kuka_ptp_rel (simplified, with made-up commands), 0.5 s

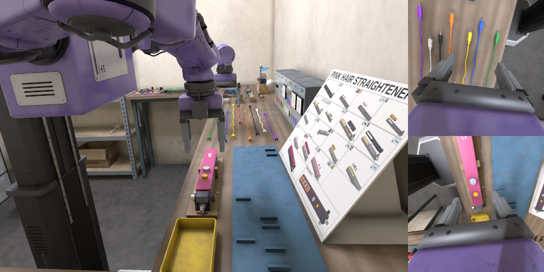R joints 96 38 73 126 58 92 -29, 359 -81 128, 1 0 -100, 100 -2 1, 70. L joints 97 94 70 107 80 88 -108, 404 415 121, -1 -34 -94, -100 2 0, 94. Torso joints 784. Base. Camera 423 -661 348, -10 94 -32, 99 9 -7

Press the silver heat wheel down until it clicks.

R: PTP_REL {A1 2.94, A2 6.88, A3 -1.17, A4 2.71, A5 1.15, A6 0.69, A7 -4.87}
R: GRIP(94.0)
L: PTP_REL {A1 -0.03, A2 -0.02, A3 -0.03, A4 -0.13, A5 0.08, A6 -0.03, A7 -0.13}
